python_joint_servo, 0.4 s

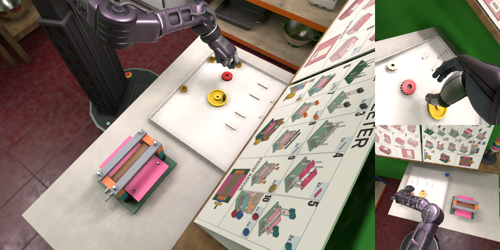R joints 88 43 -110 99 45 -62 88, 565 -178 109, -1 0 -100, 97 -24 -1, 33, tips 12 17 104, 20 62 105, 6 62 105, -8 34 55, -18 33 50. Torso joints 673. Base. Camera 602 -804 802, -14 46 -88, 98 21 -4
arm.servo_j([1.529, 0.756, -1.918, 1.731, 0.781, -1.087, 1.535])
arm.gripper.move(0.033)
arm.move_thumb(0.012, 0.017, 0.104)
arm.move_index(0.020, 0.062, 0.105)
arm.move_middle(0.006, 0.062, 0.105)
arm.move_ring(-0.008, 0.034, 0.055)
arm.move_little(-0.018, 0.033, 0.050)
torso.move(0.673)
base.move(0.000, 0.000, 0.000)

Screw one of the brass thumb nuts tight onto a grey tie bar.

arm.servo_j([1.445, 0.476, -1.874, 1.426, 0.813, -1.039, 1.489])
arm.move_index(0.020, 0.063, 0.105)
arm.move_middle(0.006, 0.063, 0.105)
